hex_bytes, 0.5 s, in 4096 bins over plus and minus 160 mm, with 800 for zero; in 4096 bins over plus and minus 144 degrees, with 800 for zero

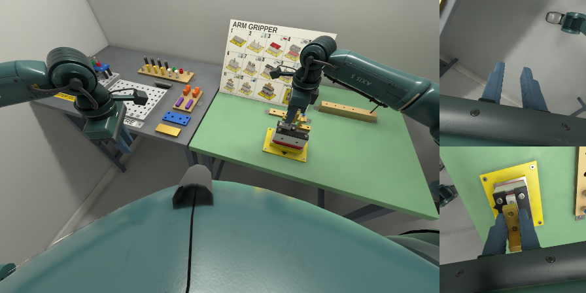R 231 417 411, 1 100 0, 33 0 94, 18. L -249 377 272, 0 100 0, 11 0 -99, 24. Base. Head -6 55. Camera 558, 0 82 57, 100 0 0

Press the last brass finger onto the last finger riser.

80580F8AA800800800FF9800800800800800800C7F800800800800800
